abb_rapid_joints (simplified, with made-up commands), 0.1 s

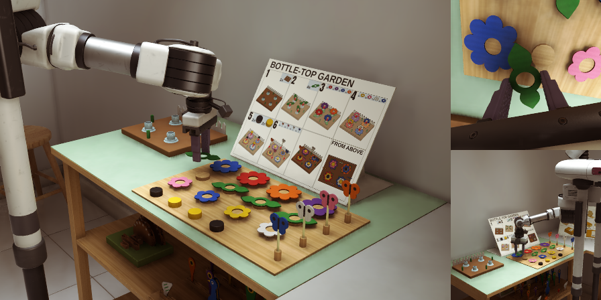R joints 72 84 -106 113 -103 78 -60, 664 -114 59, 1 -1 -100, -97 -24 0, 42. Torso joints 683. Base. Camera -360 -993 601, 73 57 -37, 61 -79 0
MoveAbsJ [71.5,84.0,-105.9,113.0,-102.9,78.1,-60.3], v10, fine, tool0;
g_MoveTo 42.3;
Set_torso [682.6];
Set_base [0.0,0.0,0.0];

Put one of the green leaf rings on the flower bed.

MoveAbsJ [62.9,83.0,-103.1,106.7,-101.6,79.7,-62.3], v400, fine, tool0;
g_MoveTo 33.9;
Set_torso [686.1];
Set_base [-0.1,-0.1,0.0];
